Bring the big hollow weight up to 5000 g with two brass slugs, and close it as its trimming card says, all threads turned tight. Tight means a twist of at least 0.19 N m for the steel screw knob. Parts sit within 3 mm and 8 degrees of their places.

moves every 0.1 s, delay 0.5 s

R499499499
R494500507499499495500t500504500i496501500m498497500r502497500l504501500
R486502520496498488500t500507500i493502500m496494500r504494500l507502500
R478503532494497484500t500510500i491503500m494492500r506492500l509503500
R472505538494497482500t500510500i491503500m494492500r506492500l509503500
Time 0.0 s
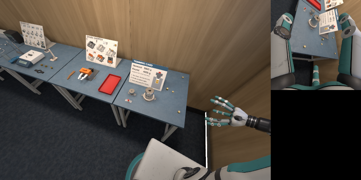C554 R618653325432544558571519568158t500410647i585472647m553573647r447573647l415472647e602548259

R471507539495496482500t500508500i490503500m494492500r506492500l510503500
R471508539495496482500t500506500i490503500m494492500r506492500l510503500
R473511537495496483500t500505500i490504500m494491500r506491500l510504500
R475513534496495483500t500506500i490504500m494491500r506491500l510504500
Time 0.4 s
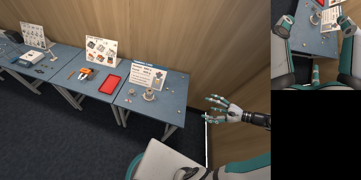C554 R613655333438557554571512569149t500418647i578474647m548567647r452567647l422474647e594544261

R478514529496493483500t500507500i490504500m494491500r506491500l510504500
R482516524496492484500t500508500i490503500m493491500r507491500l511503500
R487518519496491485500t500508500i489503500m493491500r507491500l511503500
R491521514496489486500t500508500i489503500m493491500r507491500l511503500
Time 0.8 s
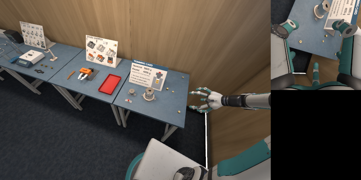C554 R601660351453576544568499574125t500427647i566478647m541556647r459556647l434478647e583541267

R495523509496488487500t500508500i490503500m494492500r506492500l510503500
R498525505496488488500t500508500i495502500m497496500r503496500l505502500
R501526500495487489500t500509500i496501500m498497500r502497500l503501500
R504528496494486489500t500505500
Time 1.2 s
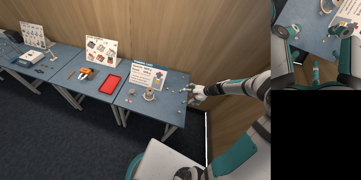C554 R592669363470590533554488583098t500438647i552483647m532544647r468544647l448483647e577543275

R506529492494485490500t500505500
R506529489494485491500t500503499i496501499m498497499r502497499l504501499
R507528488494485491500t500507498i490503497m494491497r506491497l510503497
R508527487494485492500t500503500i501500500m500500499r500500499l500500499
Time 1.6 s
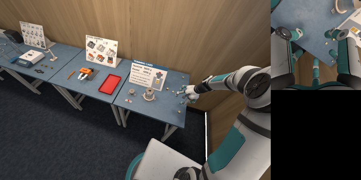C554 R592680364480595522536486592083t500447647i545485647m528539647r472539647l455485647e576548284

R507523487494485493500m502503501r498503501l497499501
R505519488494484493500t500499501
R503512492496488495500
R501504496l499500500
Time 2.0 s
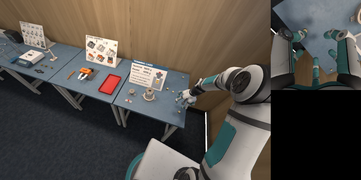C554 R595693360491599510512492599072t500453646i540487646m525535646r475535646l459487646e577554291

hold
R500498498500500499500
hold
hold
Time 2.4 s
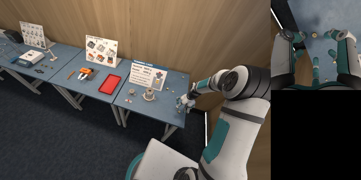C554 R598702356499600500490500599076t500454647i544486647m527537647r473537647l457486647e578559296

hold
hold
hold
R501499498
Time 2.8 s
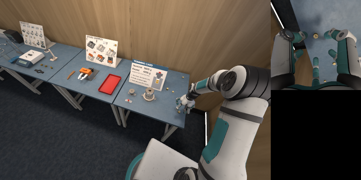C554 R597702356500600500489500599076t500454647i544486647m527537647r473537647l456486647e577559296

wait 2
R500500498t500501500i499500500m499499500r501499500
R500508499l501500500
R501517499t500506498i492503498m495493498r505493498l508502498
R501524500t500502500i498501500m499499500r501499500l501501500
R501526500t500502499i497501499m498497499r502497499l503501499
R501524500500501500500t500499501i502500501m501501501r499501501l499500501
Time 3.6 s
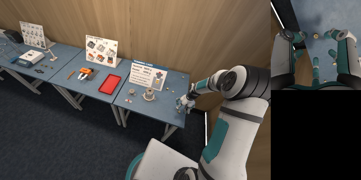C554 R598702355500600500489500599076t500454647i544486647m527537647r473537647l456486647e577559296

R501520499
R500511498
hold
R500499499
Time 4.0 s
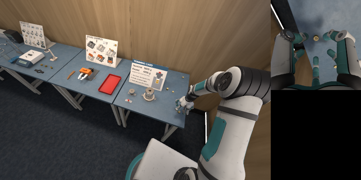C554 R598712356500600500489500599068t500458646i540487646m525534646r475534646l460487646e579565301

hold
R500500499t500502500i498500500m498498500r502498500l502501500
R500505499t500506500i494501500m496495500r504495500l505502500
R501510499t500509500i491502500m495493500r505493500l508503500
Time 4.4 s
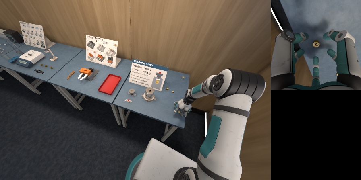C554 R598718356500600500490500599070t500457647i541487647m525534647r475534647l459487647e580569304

R501511499t500510500i490503500m494491500r506491500l510503500
R500508499t500510500i489504500m493491500r507491500l511503500
R500505499t500511500i489504500m493491500r507491500l511503500
R500502499t500511500i489504500m493491500r507491500l511504500
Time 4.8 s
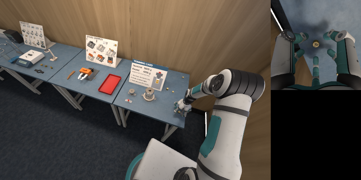C554 R598719356500600500490500599065t500460647i539487647m524533647r476533647l461488647e580570305

Rt500511499i489504499m493490499r507490499l511504499
Rt500511499i489504499m493490499r507490499l512504499
Rt500503499i496501498m497496498r503496498l504501498
Rt500505497i492503495m495493495r505493495l508502495
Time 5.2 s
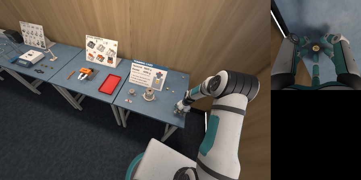C554 R598724356500600500490500599036t500474647i525492647m515521647r485521647l475492647e581573306

Rt500509494i487504492m492488491r508488491l512504492
Rt500511494i485505492m491487491r509487491l514505492
Rm491488492
Ri487504493
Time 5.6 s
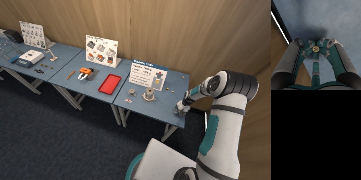C554 R598724356500600500490500599017t500483647i516495647m510514647r490514647l484495647e581573307

R501496499i487504492l513504493
R501491499
R500484499
R499479500501500500500
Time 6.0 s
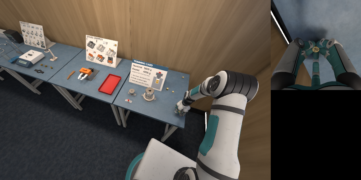C554 R598724356500600500490500599015t500484645i515495645m509512645r491512645l485495645e581573306

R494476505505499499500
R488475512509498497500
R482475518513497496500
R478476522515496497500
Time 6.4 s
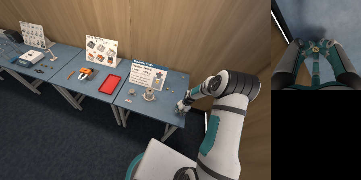C554 R598720356500600500490500599015t500484645i514495645m509512645r491512645l485495645e580571305

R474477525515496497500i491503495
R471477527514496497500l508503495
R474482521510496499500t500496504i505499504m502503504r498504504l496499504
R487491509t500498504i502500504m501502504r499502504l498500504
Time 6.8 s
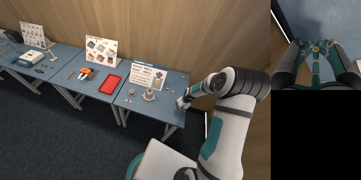C554 R593710362504599513487488598005t500489643i510497643m506508643r494508643l490496643e575562300

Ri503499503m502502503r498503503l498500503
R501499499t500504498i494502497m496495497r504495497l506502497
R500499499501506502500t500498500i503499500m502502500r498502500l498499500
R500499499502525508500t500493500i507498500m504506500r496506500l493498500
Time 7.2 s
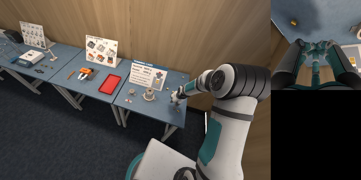C554 R581700373506595532480470593006t500488644i510496644m506509644r493508644l489496644e568557297

R500499498502541514500t500490501i510497501m506509501r494509501l490497501
R500499498503547517500t500489500i511497501m507510500r493510501l489497501
R501499499504548517500t500491500i510497501m506508500r494508501l490497501
R501499499503548516500
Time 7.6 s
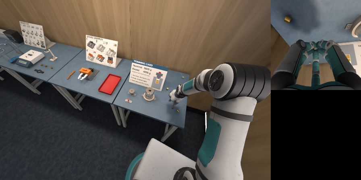C554 R580700374506594533484468593008t500487646i511496645m507510646r493509646l489496646e567556296

R500499499503548517500i503499500
R500499499503548517500
R501499498503548516500
R500499498503548516500
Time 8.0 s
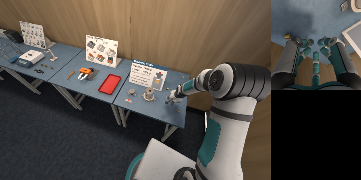C554 R580700374506594533553469579034t500475647i523493647m514520646r486520647l477493647e567556296

R500499499504548517500
R500498499504548517500
R501499499503548516500
R500499499503548516500
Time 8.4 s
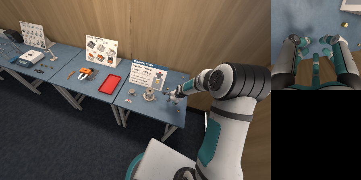C554 R581700374506594532597487519039t500472647i526492647m516522646r484522647l473491647e567557297

R502501497502543514500
R508505491497526509500
R515511486492510504500
R520515482490505503500
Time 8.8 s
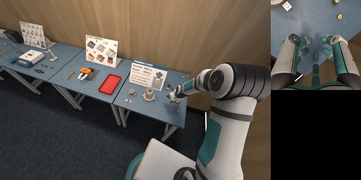C554 R581700374506594532584512448039t500472647i526492647m516522646r484522647l473491647e567556297

R521518479488505503500
R522520478488505503500
R521520479489505503500
R518518482490505503500
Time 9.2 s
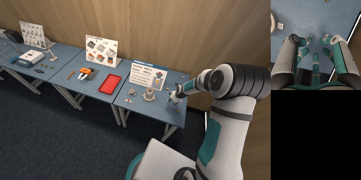C554 R584703371506597525552519417039t500472647i526492647m516522646r484522647l473491647e569558298

R513515486492504502500
R507508492
R502501497498500500500
R500498499
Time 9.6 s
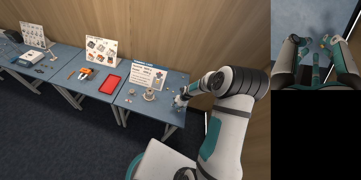C554 R593712361502600508545506411039t500472647i526492647m516522646r484522647l473491647e576565302

hold
R500502499
R500509498
R500514498501499500500
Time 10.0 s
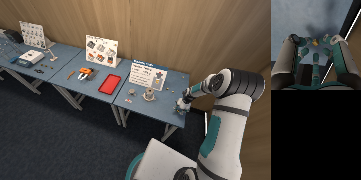C554 R597716357500600500542500409039t500472647i526492647m516522646r484522647l473491647e579569304

R500514498
R500510498
R500506499
R500503499
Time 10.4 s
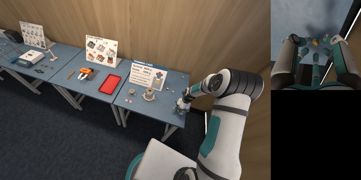C554 R596718357500600499542499409039t500472647i526492647m516522646r484522647l473491647e579570305

R500501499
hold
hold
Ri497501500l504501500
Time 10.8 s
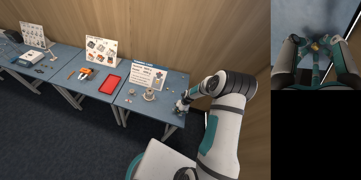C554 R596723357500600500543500410039t500472647i526492647m516522646r484522647l473491647e580573307

Ri496501500
hold
Ri496501500l504501500
Ri496501500l504501500
Ri496501500l504501500
Ri496501500l504501500
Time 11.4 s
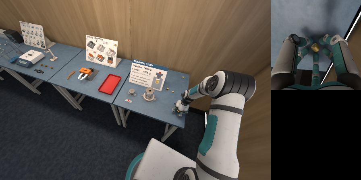C554 R596724357500600500543500410039t500472647i525492647m516522646r484522647l475492647e580574307

Ri496501500l504501500
Ri496501500l504502500
Ri496501500l504502500
Ri496502500l505502499
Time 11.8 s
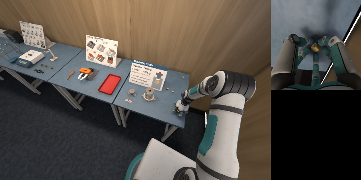C554 R596724357500600500543500410039t500472647i521493647m516522646r484522647l479493647e580574307

Rl506502498
Ri496502499l506502498
Ri494501498
hold
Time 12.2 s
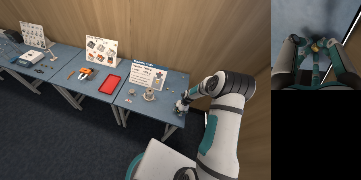C554 R596724357500600500543500410039t500472647i517494647m516522646r484522647l483494648e580574307

Rl505500498
hold
hold
hold
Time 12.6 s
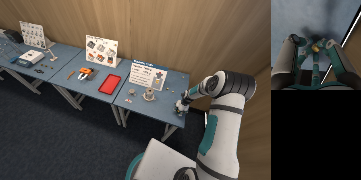C554 R596724357500600500543500410039t500472647i517496648m516522646r484522647l485496648e580574307

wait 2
R501497499
R501494499
R500489499
R500484499
R500478499
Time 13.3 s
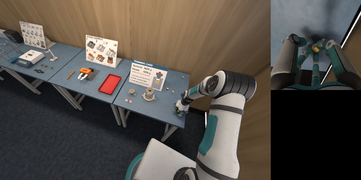C554 R596724357500600500543500410039t500472647i516496648m516522646r484522647l484496648e580574307

R500474499
R500473499
R501475499
R501484498
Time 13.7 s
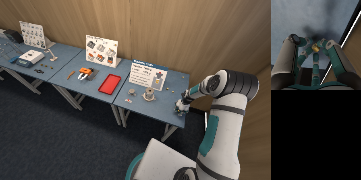C554 R596720357500600500543500410039t500472647i516496649m516522646r484522647l484496648e579570305

hold
R500499499
hold
Rm502503499r498503499
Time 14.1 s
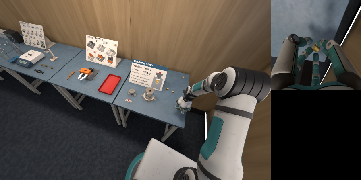C554 R596708357500600500543500410039t500472647i516496649m516522646r484522647l484496648e578563300

Rm504506502r496505501
Rm505507503r495507503
Rm505507502r495507502
Rm506507502r495508502
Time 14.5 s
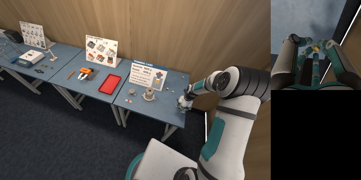C554 R596707357500600500543500410039t500472647i516496649m516522646r484522647l484496648e577562299

Rm506507502r495508502
Rm505508502r495508502
Rm505508501r494508501
Rm505508501r494508501
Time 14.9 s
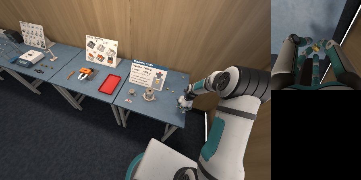C554 R596707357500600500543500410050t500472647i516496649m521529649r479529649l484496648e577562299

Rm506508501r494508501
Rm506508500r494508500
hold
hold
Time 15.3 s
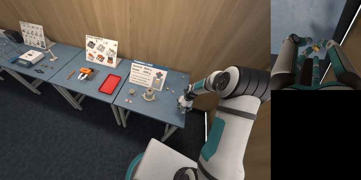C554 R596707357500600500543500410065t500472647i516496649m527538651r473538651l484496648e577562299

R500492505502499499500
R499484513505499498500
R495476522510498497500
R491472530514496496500
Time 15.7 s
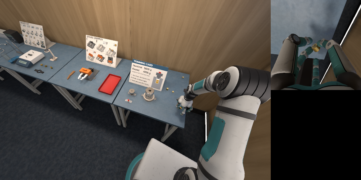C554 R596707357500600500543500410081t500472647i516496649m534548651r465548651l484496648e577562299

R487472533515495496500
R483474533515495496500
R480475532516494496500
R477475531516494497500
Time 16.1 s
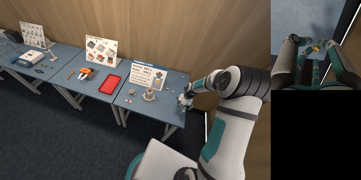C554 R595701363503600508545506411082t500472647i516496649m535548651r465549651l484496648e575559297

R474477529516494498500
R472478528516494498500
R470479526516494498500
R467479525516493498500
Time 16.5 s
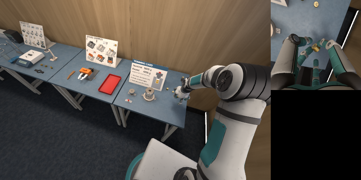C554 R588690379508595532553523418082t500472647i516496649m535548651r465549651l484496648e569554293

R464481522515493499500
R462482520515495500500
R461481517516497503500
R462481515516499505500
